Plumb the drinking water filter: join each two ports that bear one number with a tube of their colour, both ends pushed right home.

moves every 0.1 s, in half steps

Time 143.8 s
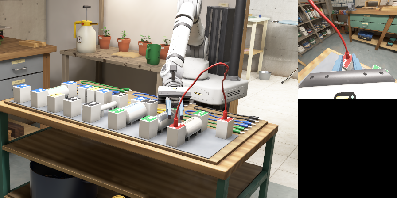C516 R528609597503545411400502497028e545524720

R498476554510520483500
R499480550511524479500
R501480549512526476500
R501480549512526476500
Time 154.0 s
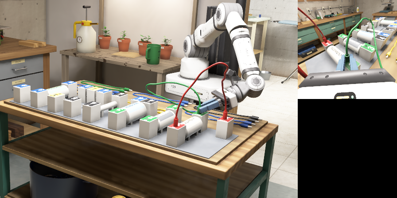C516 R551613629411536472470501595013e586532715

R501540502
R501538502
R500522500505500495500
R500504500504500499500
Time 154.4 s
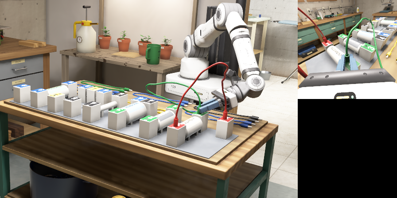C516 R551613629411535471470501595013e587532715

R500500500
R498500501502500499500
hold
hold
R501512502
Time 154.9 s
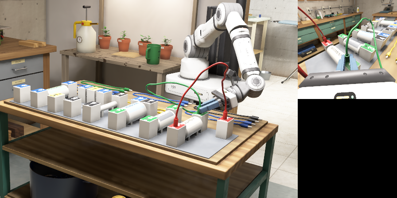C516 R551613629411535472470500595013e586532715

R501524502
R502534501501500498500
R502542501502500493500
R501544502503500487500
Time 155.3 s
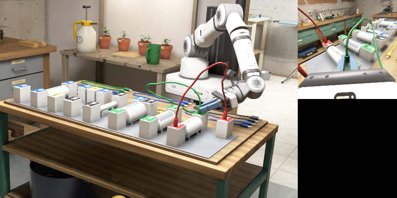C516 R551613629410533471470502595013e587533714

R499544502504500482500
R499542502507500480500
R498542501511500480500
R500540500512500489500
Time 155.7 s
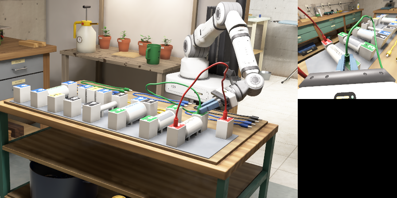C516 R551613629413540472470501595014e586531715

R500540500510500497500
R498534499506500498500
R496534501503500495500
R496534501502500493500
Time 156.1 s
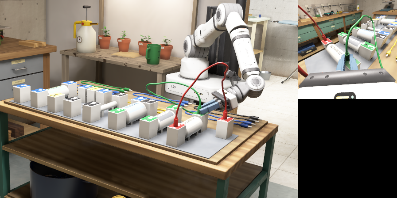C516 R551614629412538472470500595013e586532715

hold
hold
R496514499501500498500
R496498499501500504500
R496494499499500504500
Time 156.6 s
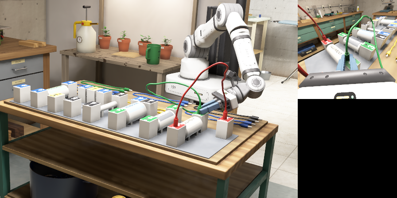C516 R551614629411536472470500595013e587532715

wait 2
R496496499
R496498499499500502510
R496500499499500502509
hold
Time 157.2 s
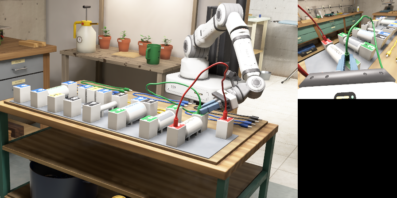C516 R551614629411536472470500595013e587532715

hold
R496500499500500500500
hold
R501498502
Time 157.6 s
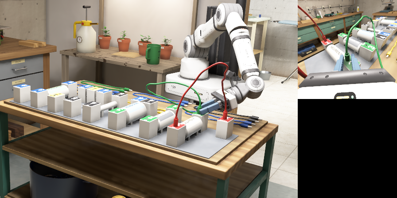C516 R551614629411536472470500595022e586532715

R500486500
R500474500
R500468500
R498472501
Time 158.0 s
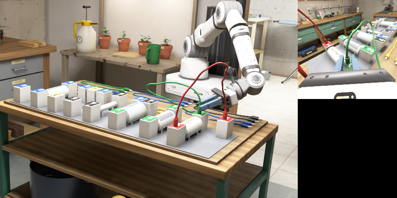C516 R551610629411536472470500595022e586530716

R498482501
hold
hold
R502500499500500500478
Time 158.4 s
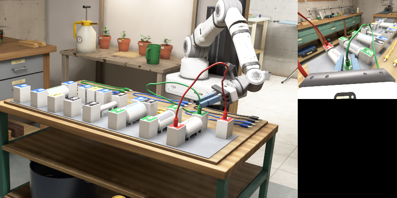C516 R550607629411536472470500595022e586528717

hold
R500500500
hold
hold
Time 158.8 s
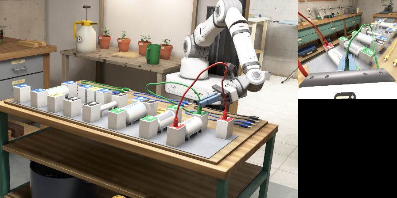C516 R551607629411536472470500595007e586528717

hold
R500502500
R500512500501500498500
R500526500502500493500
R500536500502500491500
R500546500503500489500
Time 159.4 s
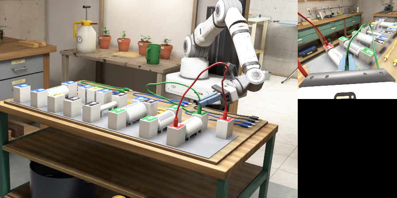C516 R551607629411536471470501595007e586529717

R500548500
R500546500
R500528500507500494500
R500510500506500498500
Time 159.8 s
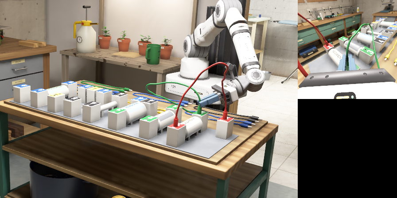C516 R551607629411536471470502595007e586529717

R500506500504500499500
R500506500502500499500
hold
hold
